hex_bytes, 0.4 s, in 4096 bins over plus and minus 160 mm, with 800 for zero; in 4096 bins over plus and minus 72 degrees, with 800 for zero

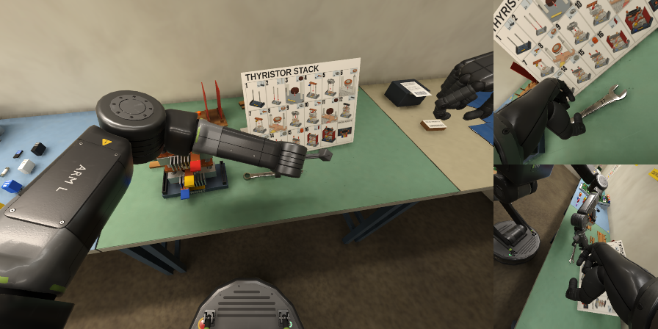R 400 246 303, 0 100 0, -100 0 0, 17, tips 17 25 107, 17 69 108, 6 44 75, -10 40 66, -21 39 59. L 91 515 395, -1 100 9, 12 9 -99, 16, tips 17 -26 106, 17 -69 108, 6 -44 74, -10 -40 66, -21 -39 60. Base. Head 0 48. Camera 563, 0 79 62, 100 0 0

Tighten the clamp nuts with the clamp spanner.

800800800800800800D258008008008008008008008008008008008008008008008008108627F97FA7EED6D800800800800800800800800800800800800800800800800800800800800
